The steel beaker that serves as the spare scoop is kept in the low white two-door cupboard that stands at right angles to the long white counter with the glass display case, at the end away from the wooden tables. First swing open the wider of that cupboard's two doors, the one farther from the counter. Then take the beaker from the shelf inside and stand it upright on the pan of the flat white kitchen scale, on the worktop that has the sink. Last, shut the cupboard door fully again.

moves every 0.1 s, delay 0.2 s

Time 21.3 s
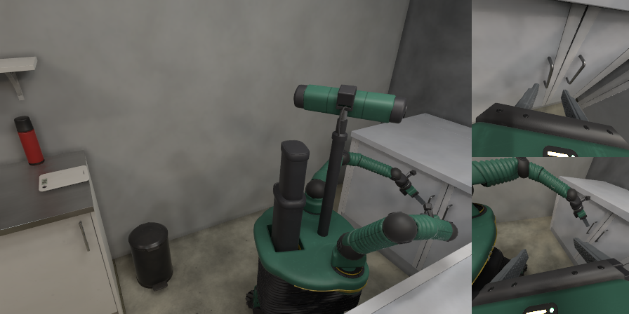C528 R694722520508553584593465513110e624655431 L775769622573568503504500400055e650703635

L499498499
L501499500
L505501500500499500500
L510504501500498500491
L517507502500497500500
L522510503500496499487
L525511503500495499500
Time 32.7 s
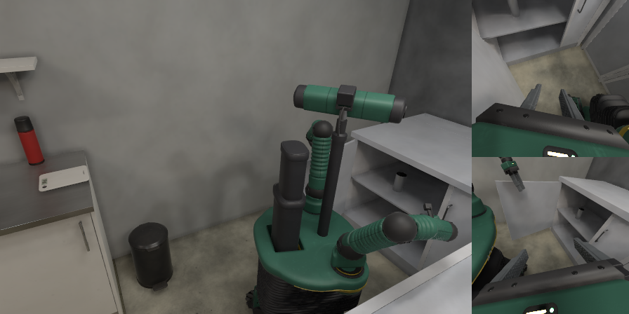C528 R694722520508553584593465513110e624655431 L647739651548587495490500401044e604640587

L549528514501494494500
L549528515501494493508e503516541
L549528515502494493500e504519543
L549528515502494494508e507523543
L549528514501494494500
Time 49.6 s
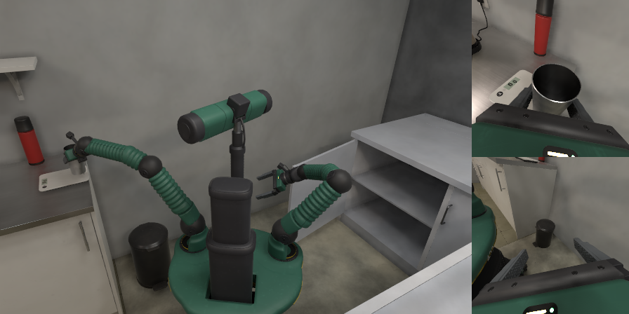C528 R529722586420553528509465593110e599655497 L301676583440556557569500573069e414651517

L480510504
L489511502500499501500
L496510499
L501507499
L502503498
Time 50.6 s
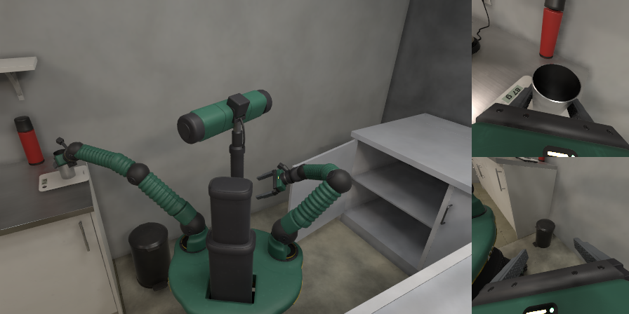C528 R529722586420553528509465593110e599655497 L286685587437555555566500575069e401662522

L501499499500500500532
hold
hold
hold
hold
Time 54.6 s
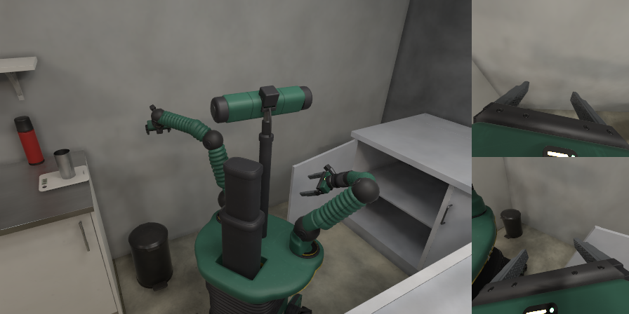C528 R593722592440553559548465580110e619655480 L393670650476562575595500530101e479642564

B543477417
B543477418
B542478419
B540478421
B539479424
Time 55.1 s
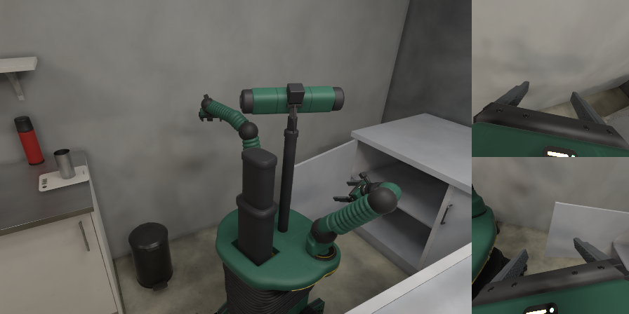C528 R641722577463553576572465559110e627655464 L472670700503562579600500496101e520642587

B538480428
B535482432
B533483436
B530485442
B527486449
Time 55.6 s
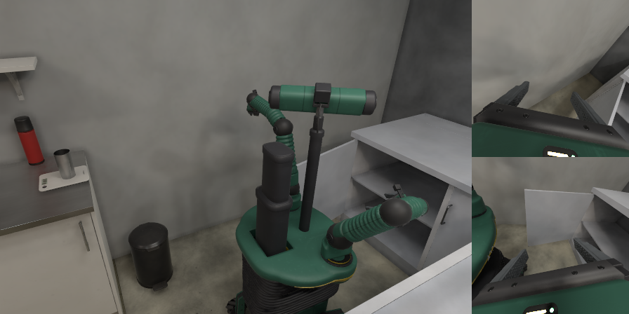C528 R675722552486553584586465537110e630655448 L548670718525562575595500469101e562642596

B523488455
B520490462
B516492469
B512494477
B508497485
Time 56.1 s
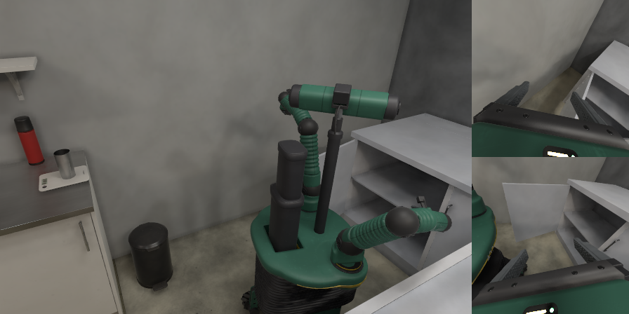C528 R693722531502553585592465520110e629655438 L599669717538562569587500451101e590642596

B504499492
hold
hold
hold
hold
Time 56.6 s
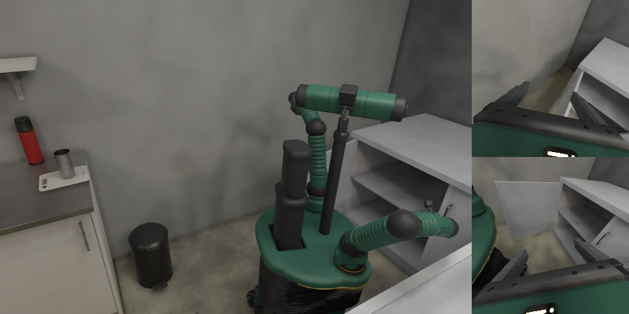C528 R697722525506553585592465515110e628655435 L613669716542562567585500447101e598642595

L500503499500502500477
L500509498500505501460
L500519497499509501460
L500528496499512502460e496503512
L500536496498516502460
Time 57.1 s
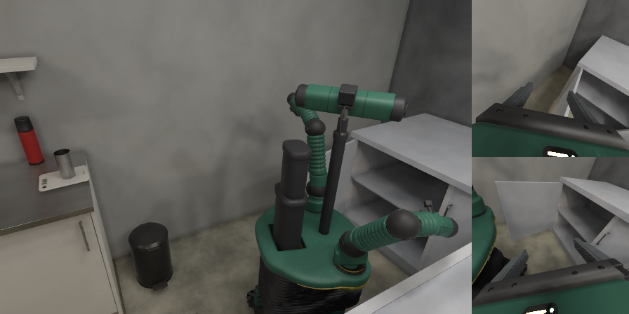C528 R696722525506553585592465515110e628655435 L612672715544562565582501443075e597642595

L502540495498518502460
L500543494498519502467
L500543493498520503475
L500543493498520503500
L500543493498519503500
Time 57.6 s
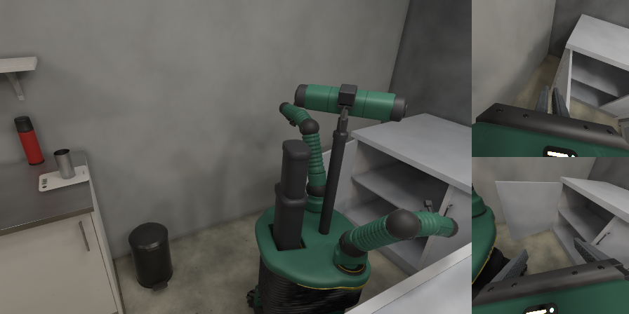C528 R696722525506553585592465515110e628655435 L613693713559566547561502421003e592645604

L500544493498519503500
L500543493498519502500
L500544493498519502500
L501545492498519502500
L503547490499519501500
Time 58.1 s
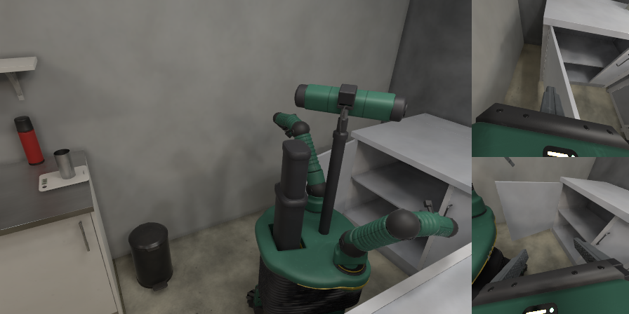C528 R696722525506553585592465515110e628655435 L613716710568570523531501405000e584653618

L505550488500518499500
L507552487500518498500e487529524
L508552486500517497500
L509545484500515497500
L511537481500512498500
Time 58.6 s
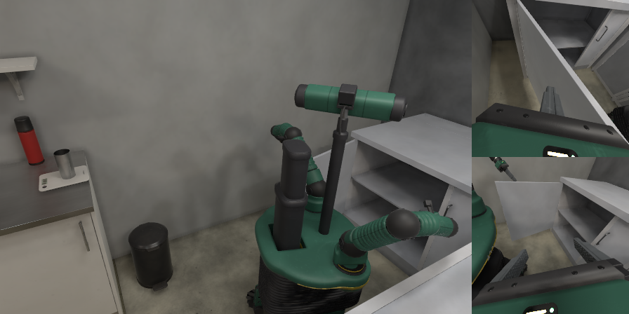C528 R696722525506553585592465515110e628655435 L615740705572570500500500400000e579667632

L515524477500508499500
L518513474500505499500
L522504469
L526500465
L532498461
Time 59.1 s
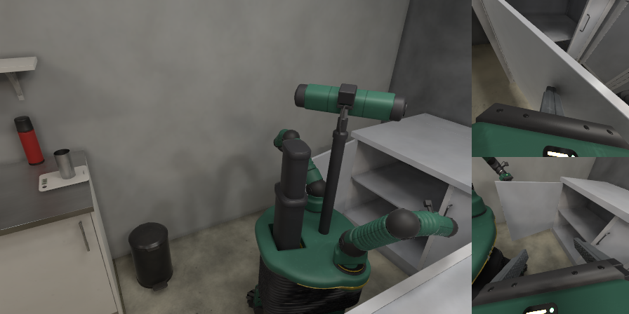C528 R696722525506553585592465515110e628655435 L623758694573567486481500402000e577673636

L535497459500501501500
L537498459e511479482
L539498461
L541498463499501499500
L543498464
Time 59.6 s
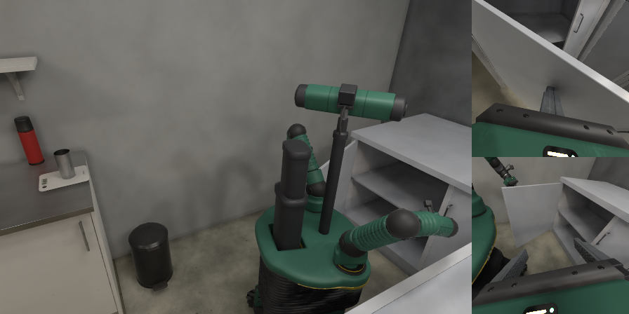C528 R696722525506553585592465515110e628655435 L641758673572567486480500402000e582660626

L545498466500501500500
L546498468500501500500
L547498470
L548498472500501500500
L549498475
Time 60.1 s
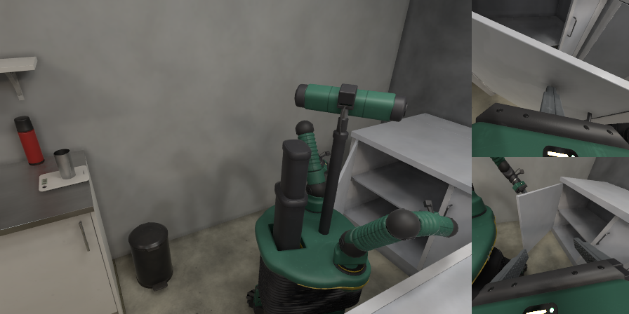C528 R696722525506553585592465515110e628655435 L664758656572567484479500402000e591653621

L551498477e515502505
L552498480
L552497483500498499500
L553497486500496499500
L554498488500494499500
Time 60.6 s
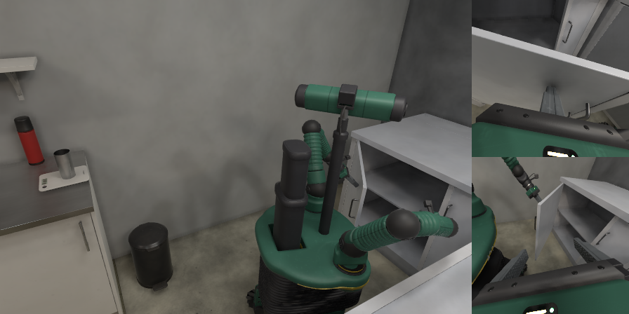C528 R696722525506553585592465515110e628655435 L690758644572568484478500402000e600653622

L555498490500493499500
L555497493500492499500
L556497496501492499500
L556497499501492499500
L556496502500491499500
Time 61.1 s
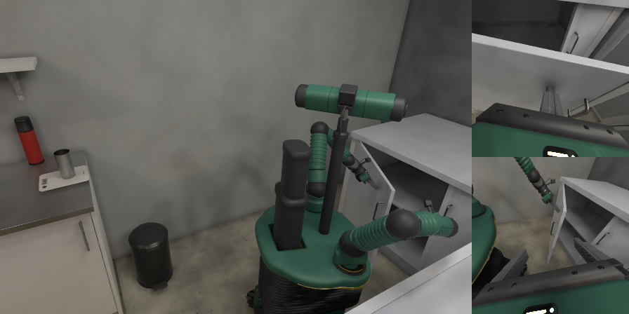C528 R697722525506553585592465515110e628655435 L718758638573567491489499401000e612658627

L556496505500491499500
L556497508501491500500
L555497510501491500500
L553495511501492499500
L548495513501492499500
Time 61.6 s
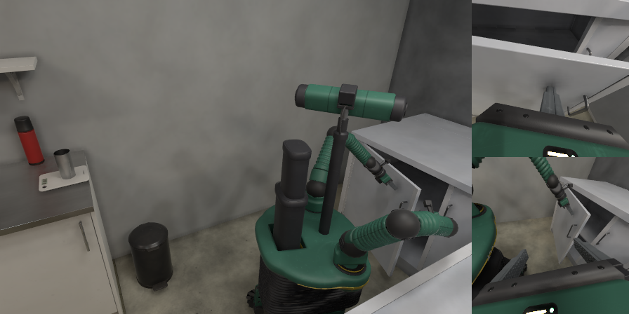C528 R696722525506553584592465515110e628655435 L747759639573568502503499400000e634663626

L542495513501493499500
L537495512501494499500
L531496511501495499500
L526496510501495499500
L521497510
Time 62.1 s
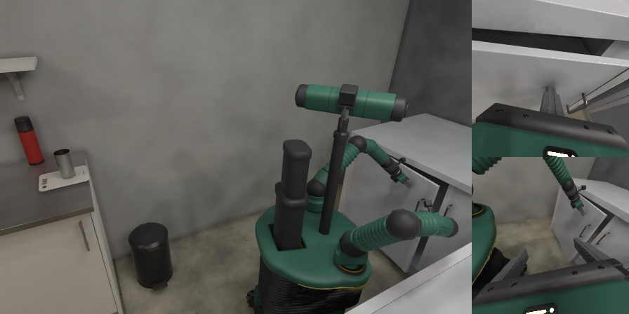C528 R697722525506553585592465515110e628655435 L769758644573568510514499401000e658670609

L518497509501497500500
L515498508501497500500
L513498505501497499500
L510498505
L508497504
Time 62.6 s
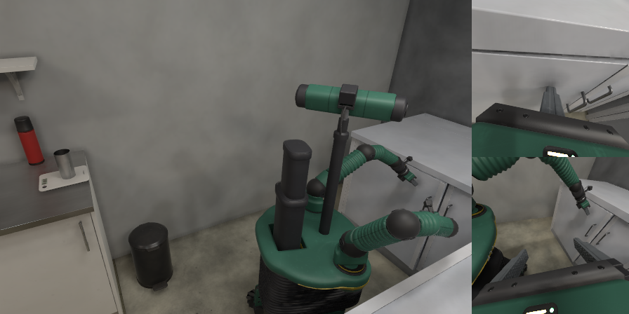C528 R697722525506553585592465515110e628655435 L779758648572568514520500402000e668679603

L505498503500499500500
L503498502
L501498501
hold
hold
